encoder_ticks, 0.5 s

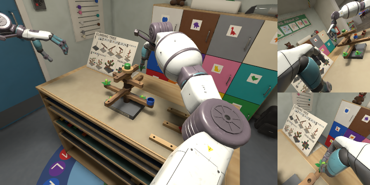R joints 132 18 -77 63 -96 67 -149, 972 61 219, -9 24 -97, 94 34 -1, 0, tips 22 45 152, 24 73 154, 9 56 79. L joints 131 83 -78 93 127 -55 -39, 747 487 244, 30 -29 -91, -66 62 -42, 74, tips 22 -11 153, 34 -105 155, 9 -105 155. Torso joints 270. Base. Camera 277 -255 572, 73 34 -59, 46 -88 7
3555,2253,1171,2761,952,2807,347,0,22,45,152,24,73,154,9,56,79,3541,2991,1159,3110,3494,1427,1602,74,22,-11,153,34,-105,155,9,-105,155,270,0,0,2048

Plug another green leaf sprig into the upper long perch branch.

3526,2276,1162,2807,921,2763,370,0,23,52,150,26,65,152,9,56,79,3540,2991,1159,3109,3495,1427,1600,74,21,-11,153,34,-105,155,9,-105,155,270,0,0,2048
